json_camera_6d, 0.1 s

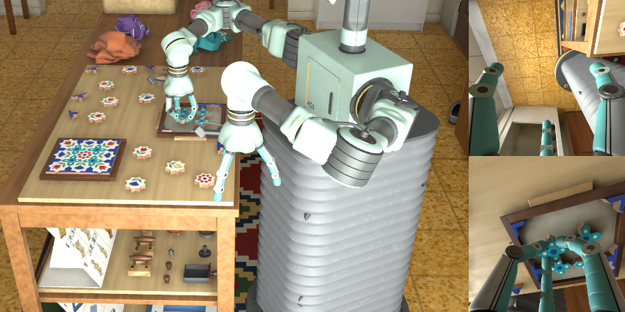R -173 -125 1975, -1 84 54, 72 -37 59, 21, tips 0 -8 146, 21 12 146, -20 12 146. L 12 49 1393, -1 84 54, -42 -49 76, 142, tips 0 82 147, 71 -41 147, -71 -41 147. Base. Camera 1018, 1 -84 -54
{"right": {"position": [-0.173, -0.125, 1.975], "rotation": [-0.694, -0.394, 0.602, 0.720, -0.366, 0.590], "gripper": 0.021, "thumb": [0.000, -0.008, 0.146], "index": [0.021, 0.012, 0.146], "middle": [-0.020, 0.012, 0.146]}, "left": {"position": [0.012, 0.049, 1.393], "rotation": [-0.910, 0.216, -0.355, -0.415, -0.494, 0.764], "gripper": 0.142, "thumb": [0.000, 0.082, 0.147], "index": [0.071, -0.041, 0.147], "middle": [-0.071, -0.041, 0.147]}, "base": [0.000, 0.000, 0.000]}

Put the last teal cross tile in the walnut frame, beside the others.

{"right": {"position": [-0.173, -0.115, 1.982], "rotation": [-0.703, -0.392, 0.593, 0.711, -0.370, 0.598], "gripper": 0.007, "thumb": [-0.001, -0.004, 0.143], "index": [0.011, 0.009, 0.142], "middle": [-0.010, 0.006, 0.142]}, "left": {"position": [0.012, 0.049, 1.393], "rotation": [-0.910, 0.217, -0.354, -0.415, -0.495, 0.763], "gripper": 0.142, "thumb": [0.000, 0.082, 0.147], "index": [0.071, -0.041, 0.147], "middle": [-0.071, -0.041, 0.147]}, "base": [0.000, 0.000, 0.000]}
